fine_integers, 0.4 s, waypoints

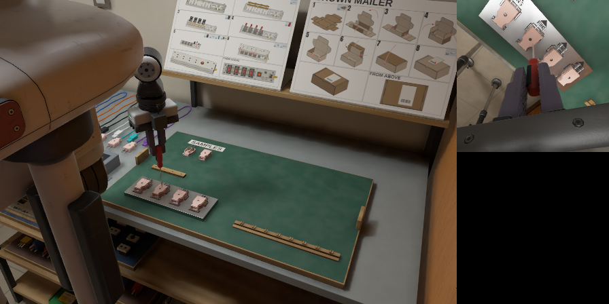R 559 50 976, 0 0 -100, 85 -53 0, 15. Base. Camera -130 -481 1505, 76 37 -54, 43 -90 0
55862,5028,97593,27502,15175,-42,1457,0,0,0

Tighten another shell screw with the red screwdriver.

55741,3330,97546,17468,26126,-87,500,-17,10,0
